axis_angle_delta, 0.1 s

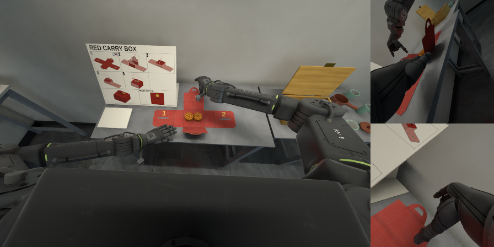R 609 -44 869, 34 22 -91, 88 27 39, 60, tips 12 -11 103, 13 87 104, 5 37 63, -8 34 56, -18 33 50. L 323 125 788, 14 -18 -97, -60 77 -23, 25, tips 47 -87 63, 23 -120 81, 4 -129 86, -15 -121 82, -34 -104 70. Base. Camera 117 4 1376, 47 2 -88, 4 -100 0

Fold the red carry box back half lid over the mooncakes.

right position: 0.4 -0.7 -0.6; rotation: -0.16 0.77 0.61 12.2; gripper: 6.0; thumb: 0.0 0.0 0.0; index: 0.0 0.2 -0.1; middle: 0.0 0.0 -0.1; ring: 0.0 0.0 -0.1; little: 0.0 0.0 0.0
left position: -3.3 -1.3 0.0; rotation: -0.45 -0.46 0.77 3.3; gripper: 2.5; thumb: 0.0 0.0 0.0; index: 0.0 0.0 0.0; middle: 0.0 0.1 0.0; little: 0.0 0.0 0.0
base: 0.0 0.0 0.0
